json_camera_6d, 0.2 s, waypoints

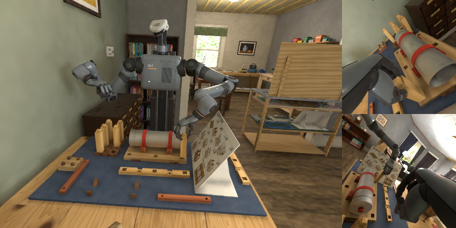R -366 -89 969, 33 93 16, 85 -22 -48, 0, tips 16 40 107, 24 50 108, 6 44 69, -13 41 61. L 72 121 920, -4 94 34, 100 6 -4, 26, tips 17 -27 123, 26 -69 125, 6 -70 125, -14 -63 121. Base. Camera 1322, 5 -94 -34
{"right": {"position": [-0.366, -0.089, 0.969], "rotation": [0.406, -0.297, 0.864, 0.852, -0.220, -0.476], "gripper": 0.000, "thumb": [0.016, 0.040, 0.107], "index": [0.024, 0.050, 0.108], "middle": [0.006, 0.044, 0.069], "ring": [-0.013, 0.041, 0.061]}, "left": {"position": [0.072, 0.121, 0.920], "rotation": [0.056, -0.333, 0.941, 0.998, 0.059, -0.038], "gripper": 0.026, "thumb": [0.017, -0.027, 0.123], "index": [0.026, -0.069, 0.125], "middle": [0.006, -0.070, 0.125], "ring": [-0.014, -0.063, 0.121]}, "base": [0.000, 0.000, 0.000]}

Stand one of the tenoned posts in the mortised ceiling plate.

{"right": {"position": [-0.367, -0.089, 0.969], "rotation": [0.406, -0.297, 0.864, 0.852, -0.220, -0.476], "gripper": 0.000, "thumb": [0.017, 0.041, 0.107], "index": [0.024, 0.049, 0.107], "middle": [0.006, 0.043, 0.069], "ring": [-0.013, 0.041, 0.061]}, "left": {"position": [0.073, 0.120, 0.922], "rotation": [0.054, -0.315, 0.947, 0.996, 0.083, -0.029], "gripper": 0.011, "thumb": [0.021, -0.055, 0.113], "index": [0.025, -0.052, 0.120], "middle": [0.006, -0.059, 0.121], "ring": [-0.014, -0.063, 0.121]}, "base": [0.000, 0.000, 0.000]}
